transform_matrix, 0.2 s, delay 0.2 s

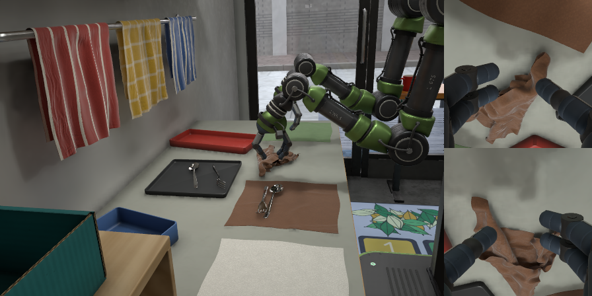R 507 -93 94, 0 15 -99, -98 21 3, 40, tips 0 -29 145, 12 28 147, -12 28 146. L 525 188 83, 4 -23 -97, 95 31 -3, 34, tips 0 25 145, 12 -26 146, -12 -26 146. Base. Camera 381 1334 515, 24 -91 -33, -97 -24 -6
right matrix: -0.209 -0.978 0.005 0.507 -0.967 0.207 0.150 -0.093 -0.148 0.027 -0.989 0.094; gripper: 0.040; thumb: 0.000 -0.029 0.145; index: 0.012 0.028 0.147; middle: -0.012 0.028 0.146
left matrix: -0.311 0.950 0.041 0.525 0.922 0.312 -0.231 0.188 -0.232 -0.034 -0.972 0.083; gripper: 0.034; thumb: 0.000 0.025 0.145; index: 0.012 -0.026 0.146; middle: -0.012 -0.026 0.146
base: 0.000 0.000 0.000

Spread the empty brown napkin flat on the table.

right matrix: -0.256 -0.967 0.003 0.464 -0.952 0.252 0.170 -0.040 -0.165 0.041 -0.985 0.080; gripper: 0.041; thumb: 0.000 -0.030 0.145; index: 0.012 0.029 0.147; middle: -0.012 0.029 0.147
left matrix: -0.347 0.934 0.087 0.505 0.898 0.358 -0.257 0.173 -0.271 -0.011 -0.962 0.072; gripper: 0.036; thumb: 0.000 0.027 0.146; index: 0.012 -0.026 0.147; middle: -0.012 -0.026 0.147
